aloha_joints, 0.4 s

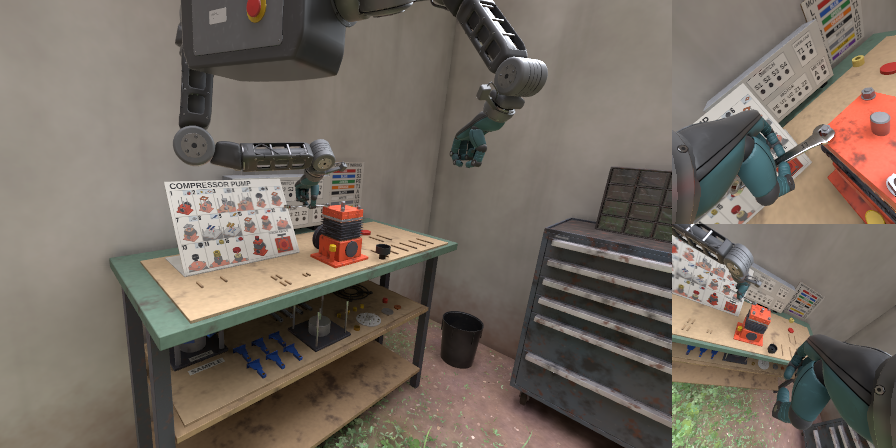R joints 116 -3 133 133 101 80 5, 295 -379 382, 0 1 -100, 65 76 0, 7, tips 17 31 106, 18 62 107, 7 44 74, -10 40 66. L joints -14 2 -36 106 -46 -98 95, 338 124 195, 3 2 -100, -44 -90 -3, 2, tips 18 -34 106, 19 -57 107, 7 -45 62, -10 -43 55. Torso joints 699. Base. Camera -560 -549 425, 83 51 -24, 54 -84 6
[-0.243, 0.029, -0.632, 1.857, -0.802, -1.709, 1.658, 0.02, 0.018, -0.034, 0.106, 0.019, -0.057, 0.107, 0.007, -0.045, 0.062, -0.010, -0.043, 0.055, 2.031, -0.049, 2.318, 2.321, 1.767, 1.389, 0.096, 0.07, 0.017, 0.031, 0.106, 0.018, 0.062, 0.107, 0.007, 0.044, 0.074, -0.010, 0.040, 0.066, 0.699, 0.000, 0.000, 0.000]

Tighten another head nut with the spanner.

[-0.249, 0.085, -0.637, 1.893, -0.765, -1.656, 1.594, 0.00, 0.018, -0.041, 0.103, 0.020, -0.050, 0.103, 0.007, -0.045, 0.062, -0.010, -0.043, 0.056, 2.031, -0.049, 2.320, 2.321, 1.768, 1.389, 0.095, 0.06, 0.017, 0.031, 0.106, 0.018, 0.062, 0.107, 0.007, 0.044, 0.073, -0.010, 0.040, 0.066, 0.699, 0.000, 0.000, 0.000]
